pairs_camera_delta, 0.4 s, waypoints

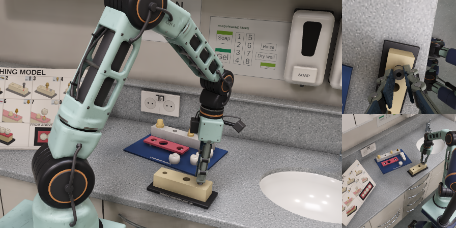R 86 170 1070, -12 92 37, 1 37 -93, 19. Base. Camera 639, 4 -93 -37

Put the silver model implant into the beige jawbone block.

position x=-1 y=+0 z=+0 rotation rx=-0.9 ry=+25.3 rz=+10.1 grip=-19 | base forward=+0 left=+0 turn_left=+0.0
